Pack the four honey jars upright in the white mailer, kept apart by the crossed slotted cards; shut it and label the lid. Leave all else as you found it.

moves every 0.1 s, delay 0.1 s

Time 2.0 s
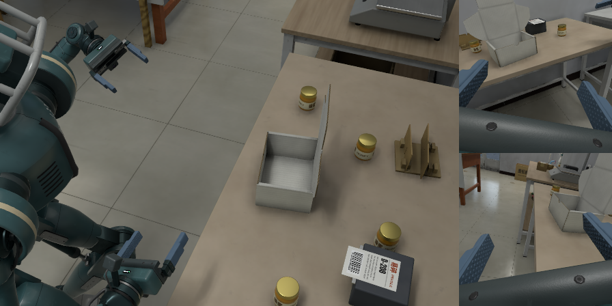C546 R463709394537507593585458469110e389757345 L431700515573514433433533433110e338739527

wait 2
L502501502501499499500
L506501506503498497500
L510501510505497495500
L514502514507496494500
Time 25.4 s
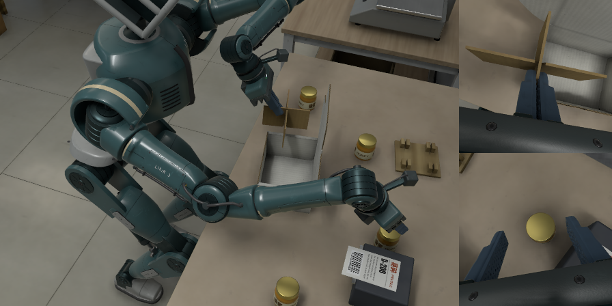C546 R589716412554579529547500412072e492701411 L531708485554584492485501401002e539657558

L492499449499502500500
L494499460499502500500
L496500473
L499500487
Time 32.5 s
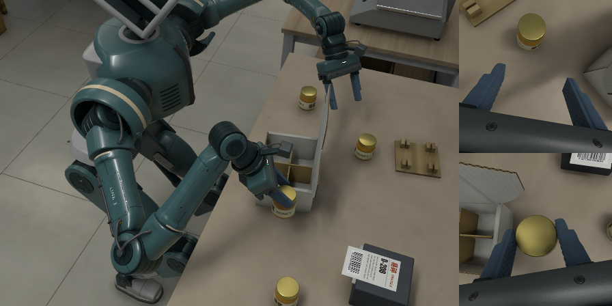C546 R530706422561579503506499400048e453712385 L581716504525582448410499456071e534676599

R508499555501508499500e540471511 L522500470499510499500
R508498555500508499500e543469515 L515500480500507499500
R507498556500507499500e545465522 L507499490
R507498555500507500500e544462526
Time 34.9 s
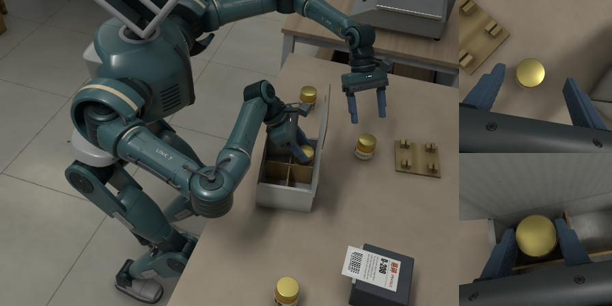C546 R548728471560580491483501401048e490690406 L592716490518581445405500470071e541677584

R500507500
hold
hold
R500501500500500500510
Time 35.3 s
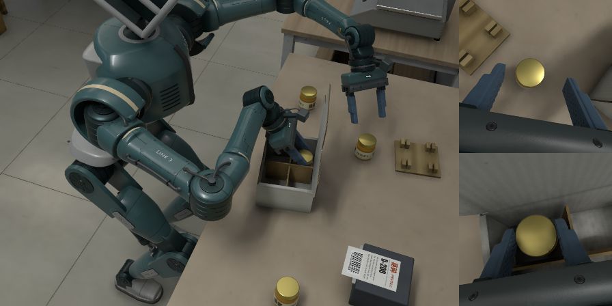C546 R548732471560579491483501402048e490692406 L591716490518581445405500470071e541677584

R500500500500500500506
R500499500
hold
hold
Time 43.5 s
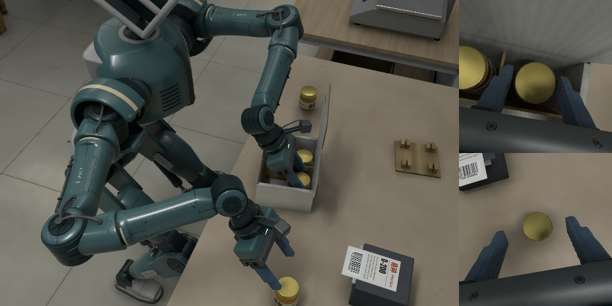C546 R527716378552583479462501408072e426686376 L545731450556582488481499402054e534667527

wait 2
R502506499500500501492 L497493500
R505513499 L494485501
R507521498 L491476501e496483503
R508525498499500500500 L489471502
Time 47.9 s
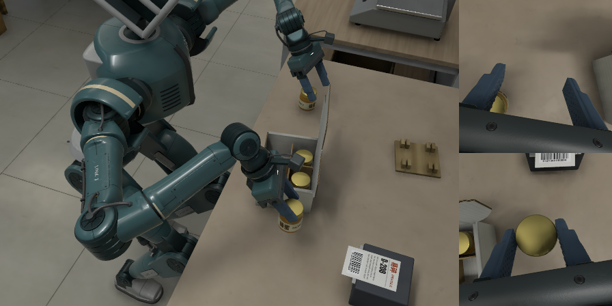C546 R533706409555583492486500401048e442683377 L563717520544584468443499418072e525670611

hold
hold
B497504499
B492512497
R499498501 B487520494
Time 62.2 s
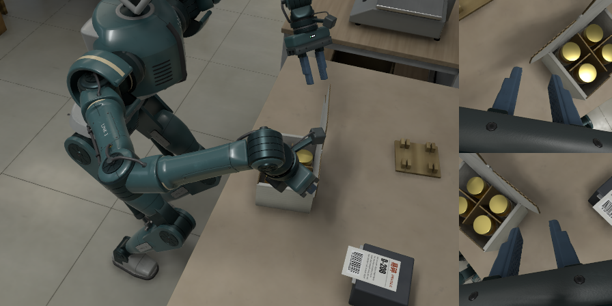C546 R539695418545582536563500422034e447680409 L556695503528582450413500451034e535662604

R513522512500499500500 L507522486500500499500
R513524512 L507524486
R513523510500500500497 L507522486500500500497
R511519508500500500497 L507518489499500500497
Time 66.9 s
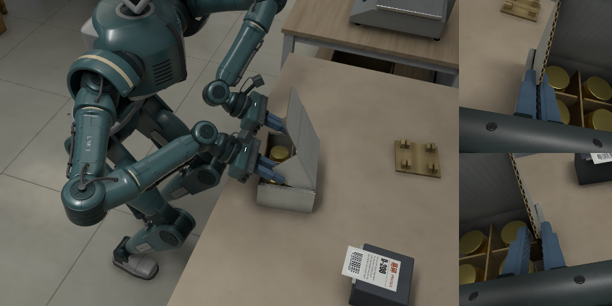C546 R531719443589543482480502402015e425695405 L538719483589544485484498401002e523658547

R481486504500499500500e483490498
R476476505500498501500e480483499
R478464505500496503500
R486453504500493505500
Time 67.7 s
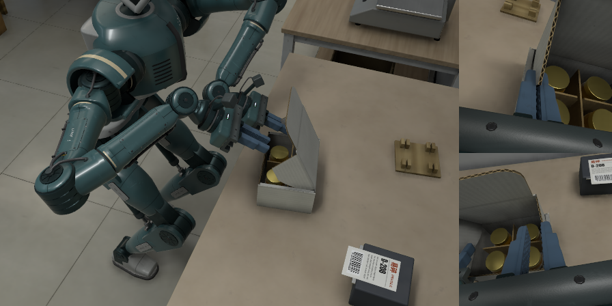C546 R519692446587550492491500400015e416684404 L538719483589544485484499401002e523658547

R507455509500488508497
R519468513500486510500e538480504
R528482515500485510497
R532491515499486509500
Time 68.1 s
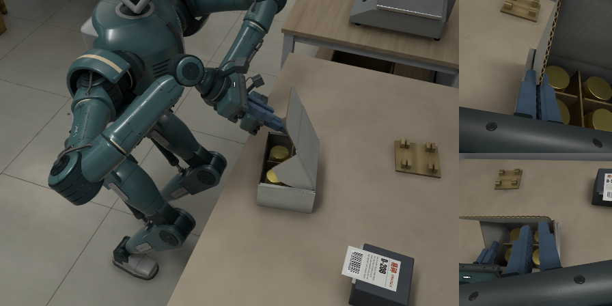C546 R522674449580559506509499400009e426676405 L538719483589543485484499401002e523658547

R531503510499489507497
R527515503
R517523498
R507523498500500500500
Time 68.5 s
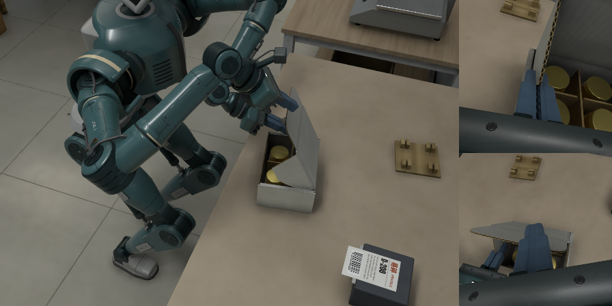C546 R536676454572567518524500403000e441675408 L538719483589543485484499401002e523658547

R496517501
R488511502
R484509503
R482510503
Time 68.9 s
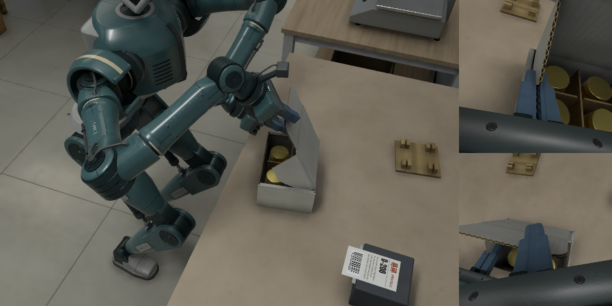C546 R535682454572567518524500403000e439677407 L538719483589543485484499401002e523658547

R482512503
R483515503
R484518503
R487521503 L501498500500499499500
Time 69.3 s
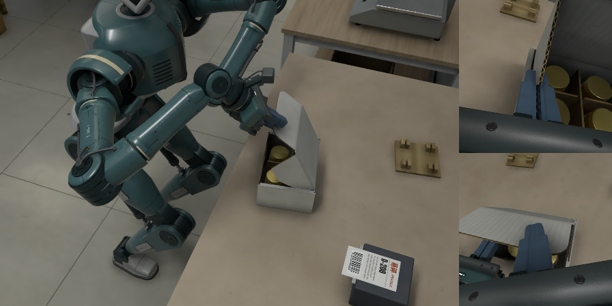C546 R527687455572567518524500403000e431680405 L538719483589543484484498401002e523658547

R491523502
R495525500
R499524500
R503522499
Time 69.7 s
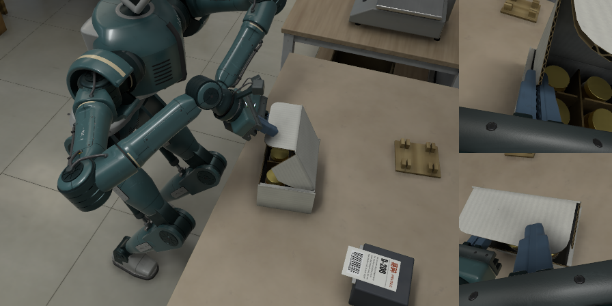C546 R524695456572567518524500403000e427683404 L538719483589543485484499401002e523658547

R504519499e499502500
R504515499
R503510499
hold
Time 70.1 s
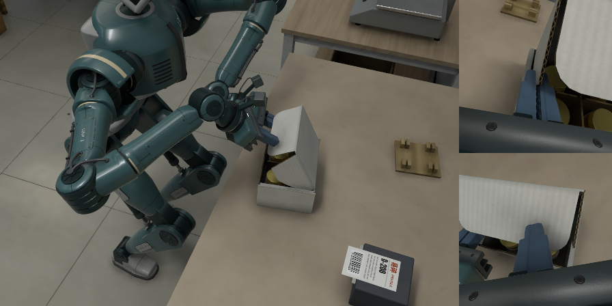C546 R526702455572567518524500403000e426684404 L538719483589543485484499401002e523658547

R500503500
hold
hold
L500499500499500499513
hold
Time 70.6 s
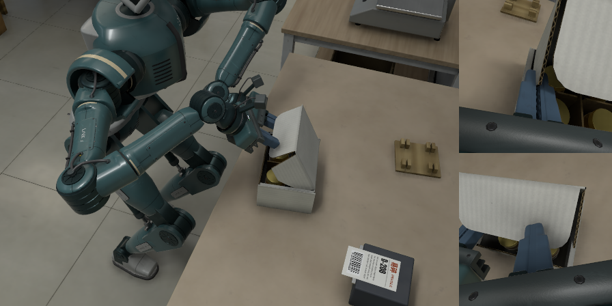C546 R526703455572567518524500403000e426684404 L538719483589543485484499401002e523658547

L500500500500500499500
hold
L495499501
L488495502
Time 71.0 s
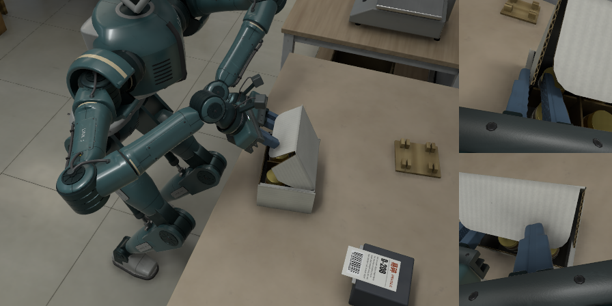C546 R526703455572567518524500403000e426684404 L539718483589542485484498401015e523657547

L479490505501501501500
L472486509501503502500
R500503500 L472484515503506505500
R498507500 L479484519504510508500
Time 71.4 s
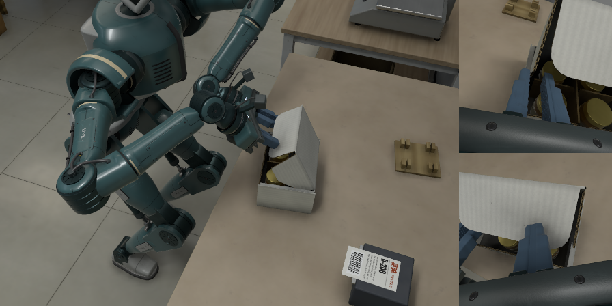C546 R526703455572567518524500403000e426684404 L531715485589543483482499402015e521655547

R496512501 L489484518506512511500
R495514501 L497482511506513511500e512485541
R495514501 L504479501506513511497e510487540
R496514501 L510475493506514511500
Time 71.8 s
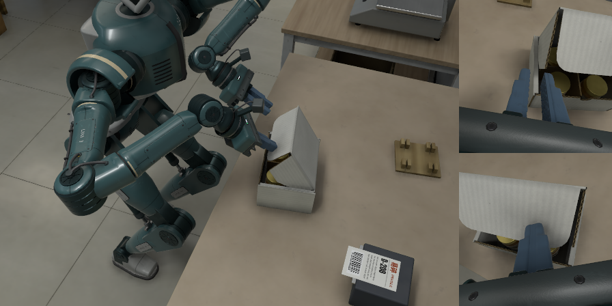C546 R524707456572567518524500403000e425686404 L525707491578556474467502406015e525649560

R498513500 L514475487506514511500
R498514500 L516479482506514511497
R499514500 L519489476506513511500
R499514500 L522499469506513511497
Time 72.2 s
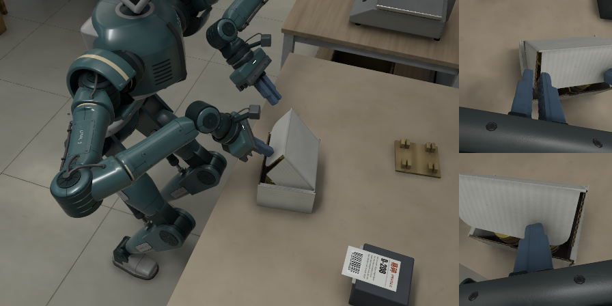C546 R523712456572567518524500403000e422688404 L530697486560572464446503416008e529648573

R499513500 L521509468505512510500
R500511500 L516515472504511508500
R500508499 L509518481503507505500
R501508499 L501519492
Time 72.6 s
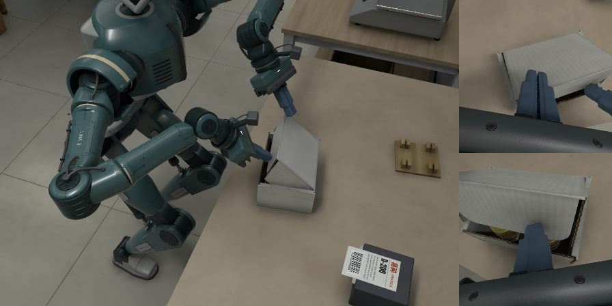C546 R522716456572567518524500403000e421689404 L538701474544581461433500426001e532656568

R500507499 L496516499500501500500
R500507499 L494511501
R500508500 L495508501
R500508500 L494508501
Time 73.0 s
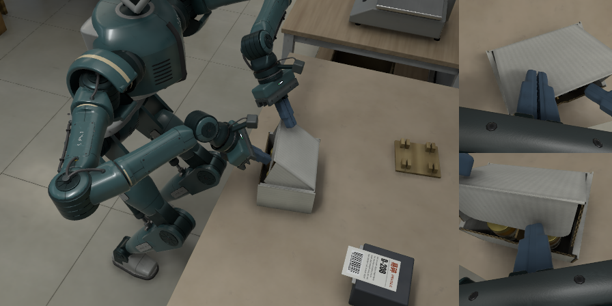C546 R522718456572567518524500403000e421689404 L537706473543582461432500427001e532658567

R499507500 L495507501
R499506500 L496506501
R499504500 L496505501
R498502500 L496505501
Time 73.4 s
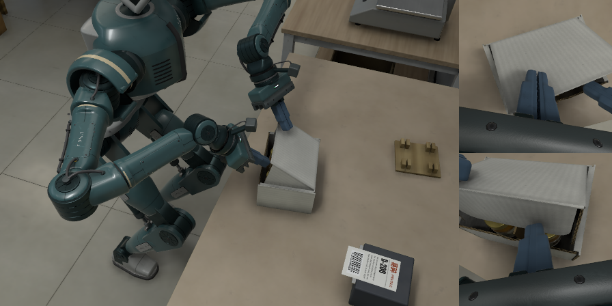C546 R521721456572567518524500403000e420690404 L535709473543581461432500427001e533659567

R498501500 L496505501
R497500500 L496505501
R498499500 L497505501
R499498500
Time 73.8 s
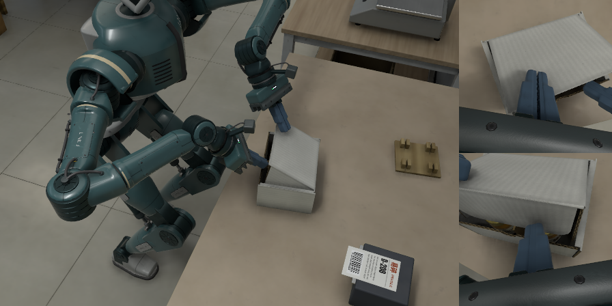C546 R520722457571568518524501403000e419690404 L534710473543581461432500426001e533659567

hold
L499502500
hold
R497497498
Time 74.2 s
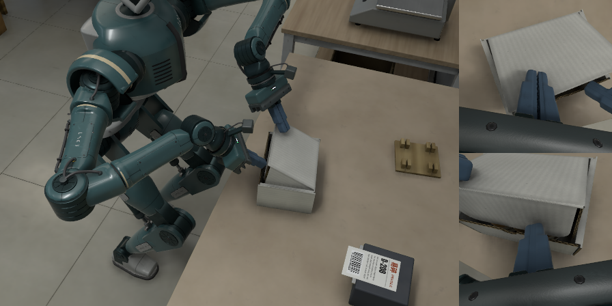C546 R519722457571568518524501403000e419690404 L534710473543581461432500426001e533659566

R490494497
R482492491502501499500 L498503500
R476492483507503499500 L497505500
R477494475512505499500 L496508501
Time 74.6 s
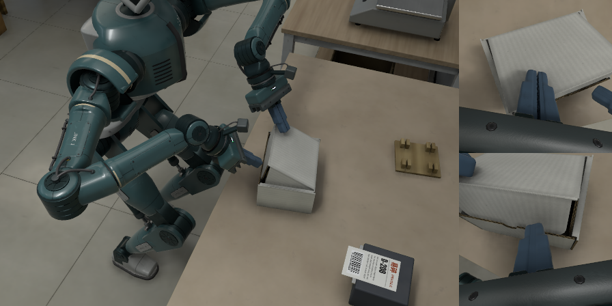C546 R515720455572567518524501403000e413689404 L534711473543581461432500426001e533659566

R483496471515507499500 L495509501
R488498469516507499522 L495511501
R491498468517507499500 L495513501e500502498
R493498468517508499500 L495515501e500502497
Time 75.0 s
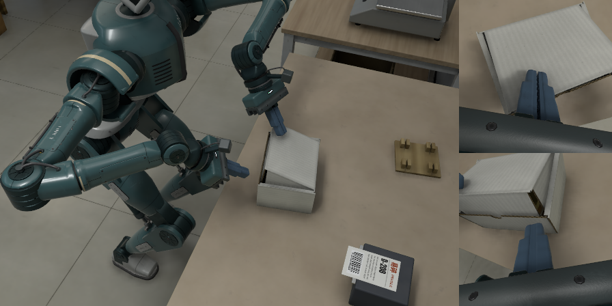C546 R507718442575561526514523404005e393685409 L532715474543582461432500427001e533660566

R495497469517508499500 L496514501
R499498471517507499500 L497515501
R504499472517507499500 L497514500
R509499474517507500500 L498513500
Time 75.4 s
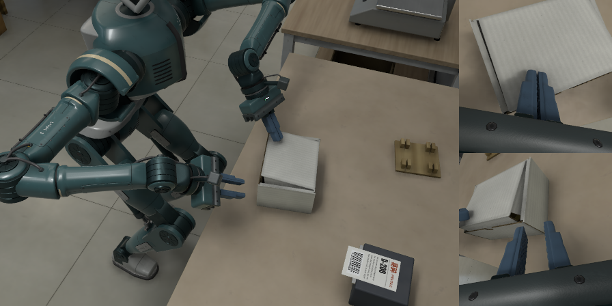C546 R506717431578554531505543410022e388684410 L530720474543582461432500427001e533662565

R514498476517508500500 L499512500
R518498477517508499500 L499511500
R522498477517508499500 L499509500
R525498477517507499500 L499507500
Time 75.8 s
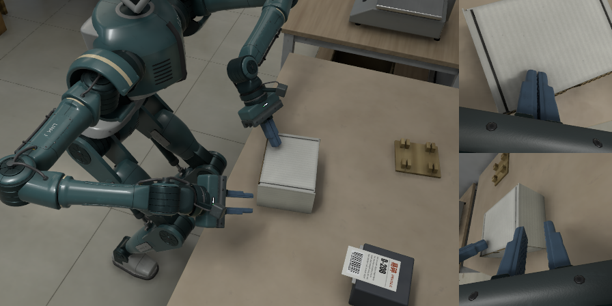C546 R512716420582546534496564423022e392685409 L530725474543581461432500427001e534664564

R527498478517507499500
R527499478516508499500
R527499478516508499500
R526498477517508499500
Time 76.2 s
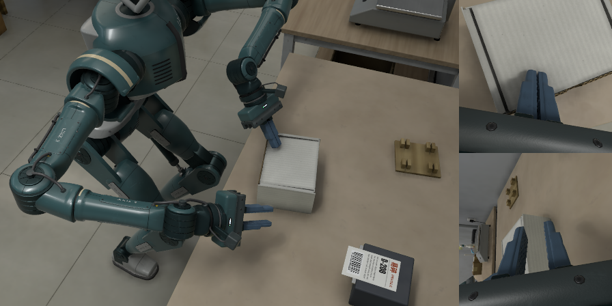C546 R523715411586537536490581442022e402688406 L530725474543581460432500427001e534664564

R526498477517508499500e524505496
R526499478517508499500
R527498477516508499500
R527499477517508500500
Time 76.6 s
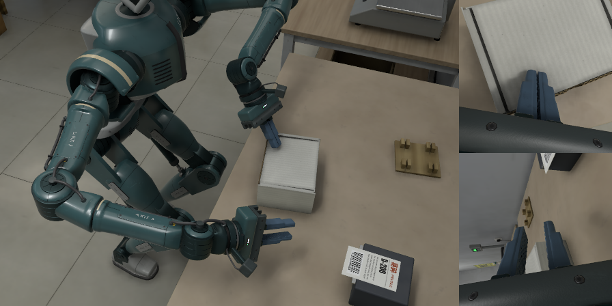C546 R535714401591526533485594468022e416692404 L530725474543581460432500427001e534665564

R527498477517508499500
R526499478516507499500
R524499478515507499500
R520499482513506499500
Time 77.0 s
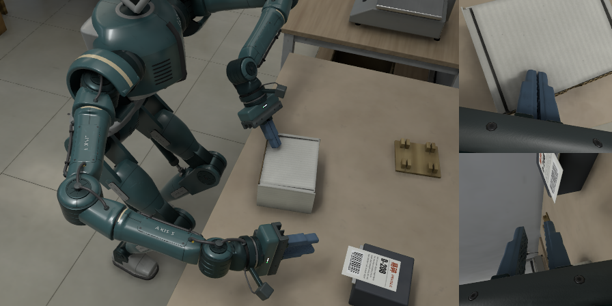C546 R545714392594519530484598490022e425695405 L530725474543581460432500427001e534665564

R515499487509505500500
R509500492505503500500
hold
R501501499
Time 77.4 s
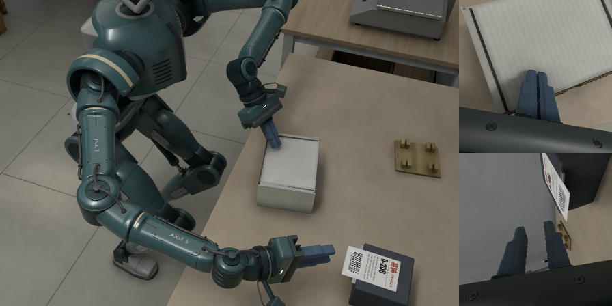C546 R552713387596515526484599505022e432697406 L530725474543581460432500427001e534665564

hold
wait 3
R500501499
hold
R501501499
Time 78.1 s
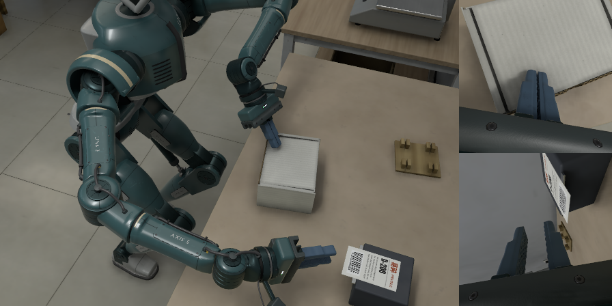C546 R552713386596514525484599505022e433697406 L530725474543581460432500427001e534665564

hold
hold
R503508501501501500500 L499499500
R506517503 L500491500
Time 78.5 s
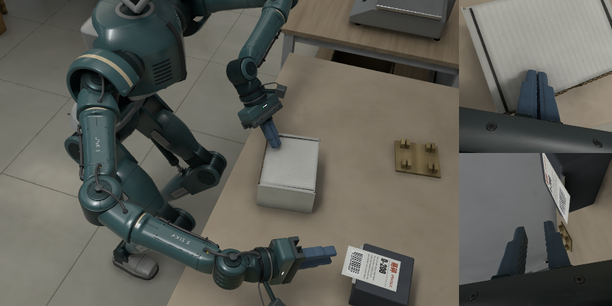C546 R552714386596514525484599505022e433697406 L530725474543581460432500427001e534665564

R510527505 L505481500500502500500
R514530506500501500500 L513476501499505499500
R518525507 L522480503500509500500
R521516506 L530487504500513501500
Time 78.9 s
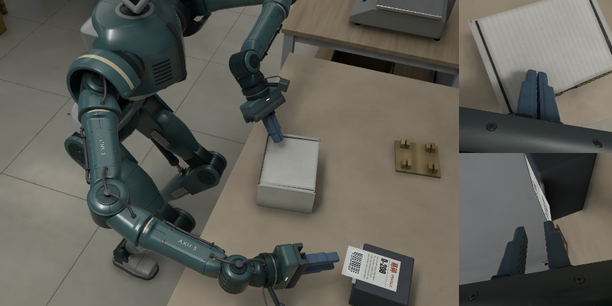C546 R557725388596514524484598506022e439703408 L533718474541581458429500430001e534662569

R520507505 L532491505500514501500
R518503504500501500478 L529494505500513500500
R510500502 L522495503501510500500
L515497502501507500500e501500508
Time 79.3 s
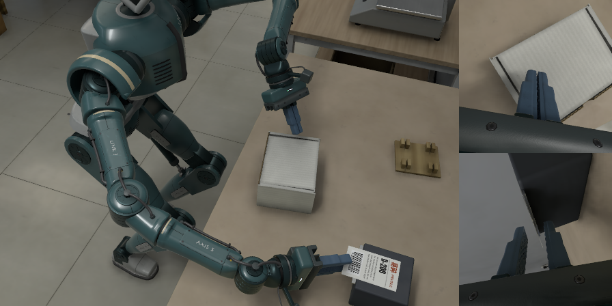C546 R565727390596514524484598507014e446705411 L545714476532581452417500445001e537665578

L507498501
R500501500
hold
hold
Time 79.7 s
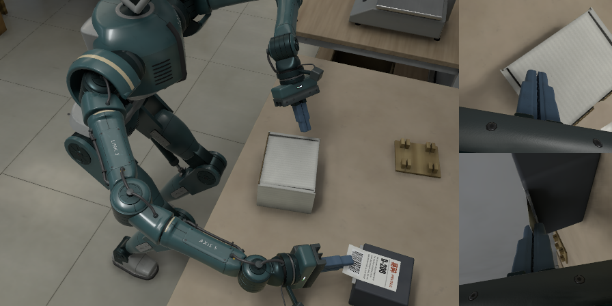C546 R565727390596513523485599507000e446705411 L548714477530582451414500448001e537665579

hold
hold
hold
hold
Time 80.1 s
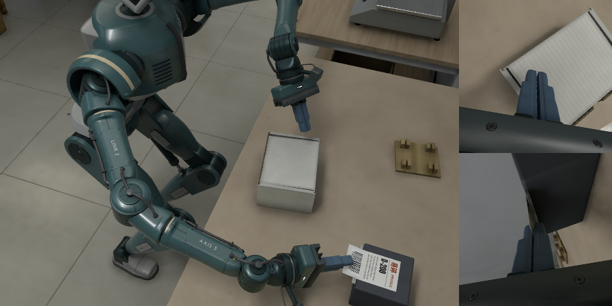C546 R565727390596513523485599507000e446705411 L548714477530582451415500448001e537665579

L500501499
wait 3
R497495501
R494486502
R490475503 L500500501
